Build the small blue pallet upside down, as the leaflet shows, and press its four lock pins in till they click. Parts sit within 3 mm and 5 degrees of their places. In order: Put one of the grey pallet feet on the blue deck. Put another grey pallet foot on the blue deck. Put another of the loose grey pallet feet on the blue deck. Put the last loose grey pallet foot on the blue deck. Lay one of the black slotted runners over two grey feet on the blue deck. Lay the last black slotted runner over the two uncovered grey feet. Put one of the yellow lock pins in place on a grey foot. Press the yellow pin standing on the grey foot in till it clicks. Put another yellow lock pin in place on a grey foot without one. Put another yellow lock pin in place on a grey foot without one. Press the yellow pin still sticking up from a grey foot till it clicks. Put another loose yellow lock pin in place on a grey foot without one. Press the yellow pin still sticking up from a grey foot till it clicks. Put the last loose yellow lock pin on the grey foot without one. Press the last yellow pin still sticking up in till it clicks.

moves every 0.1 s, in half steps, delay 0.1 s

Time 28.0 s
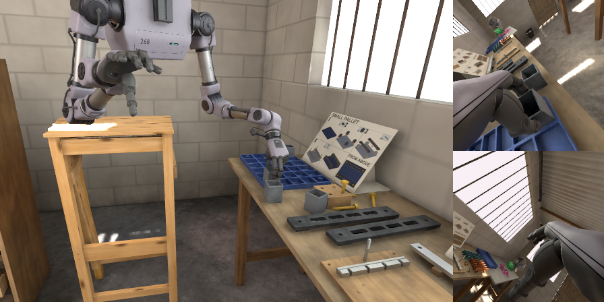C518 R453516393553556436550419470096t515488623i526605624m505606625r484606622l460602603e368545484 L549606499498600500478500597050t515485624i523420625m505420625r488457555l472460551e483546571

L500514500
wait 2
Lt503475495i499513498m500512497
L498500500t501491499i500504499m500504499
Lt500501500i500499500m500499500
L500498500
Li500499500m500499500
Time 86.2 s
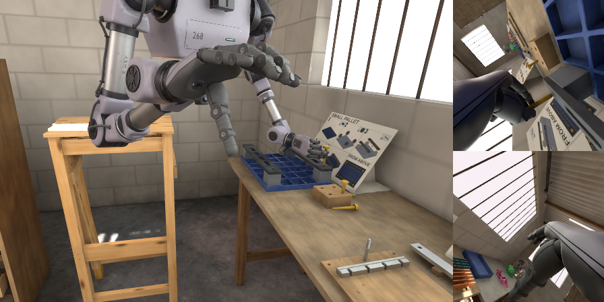C518 R507516328553556436550419471096t515488623i526605624m505606625r484606622l460602603e422545420 L604587510599515498503495600004t515462624i521443626m505444625r488458556l472461552e533508569

L500532500
L500536500
L500534500
L500522500
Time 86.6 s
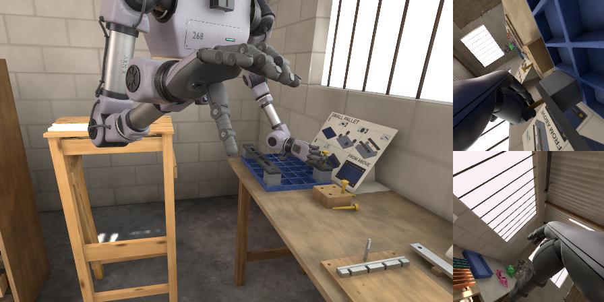C518 R507516328553556436550419471096t515488623i526605624m505606625r484606622l460602603e422545420 L604593510599515498503495600004t515462624i521443626m505444625r488458556l472461552e531513565

hold
hold
L498502500
L498502500502500500500t502487496i499507498m500507497r500499500l500499499
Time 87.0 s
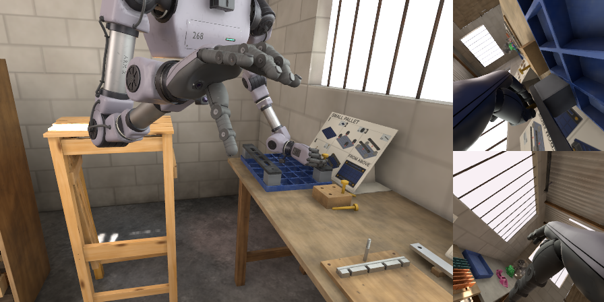C518 R507516328553556436550419471096t515488623i526605624m505606625r484606622l460602603e422545420 L605596510599514498503495600004t514462624i521443625m505444625r488458556l472461552e531515563

Lt501495499i500502499m500502499r500499500l500500499
L500498500t500501500i500499500m500499500r500501500l500501500
Lr500501500l500501501
L500496502t500501500i500499500m500499500
